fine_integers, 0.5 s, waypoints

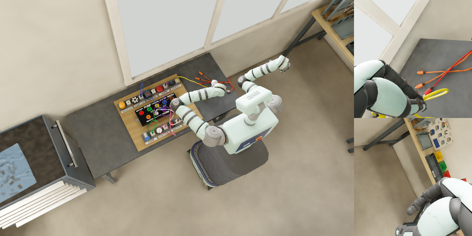R 270 -520 1059, -25 -4 -97, 17 -99 0, 11, tips 13 23 104, 13 55 105, 5 37 62. L 399 -9 1008, 0 0 -100, -94 35 0, 0, tips 13 -34 105, 14 -42 105, 5 -38 53. Base. Camera -154 722 2694, 26 -22 -94, -47 -88 7
27000,-52016,105896,30834,2572,-4023,1057,1301,2272,10421,1308,5526,10494,548,3652,6221,39879,-919,100815,17888,-25808,67,0,1266,-3404,10483,1414,-4181,10509,524,-3752,5258,0,0,0

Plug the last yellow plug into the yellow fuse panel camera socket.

26977,-52027,105868,30840,2572,-4018,1054,1271,2290,10401,1255,5594,10470,545,3664,6225,38138,-5507,91958,17904,-25844,-81,27,1438,-5002,9847,1700,-2743,9913,522,-3773,5315,2,13,1
